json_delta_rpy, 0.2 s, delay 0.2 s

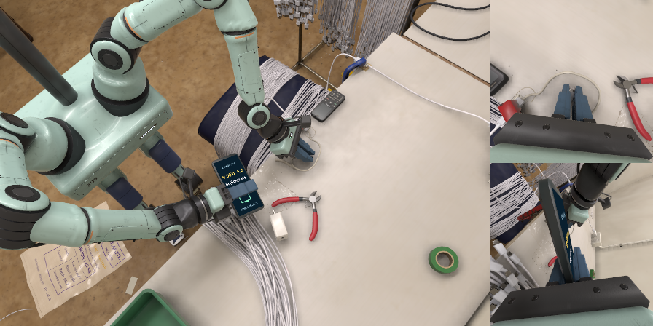R 406 155 107, 26 90 -34, 27 27 92, 13. L 433 345 22, 55 28 -79, 45 -89 0, 11. Camera 690 -8 986, -35 21 -91, 71 69 -12

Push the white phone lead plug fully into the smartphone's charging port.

{"right": {"grip": 0.00}, "left": {"position": {"x": 0.0, "y": -0.1, "z": -3.7}, "grip": 0.09}}
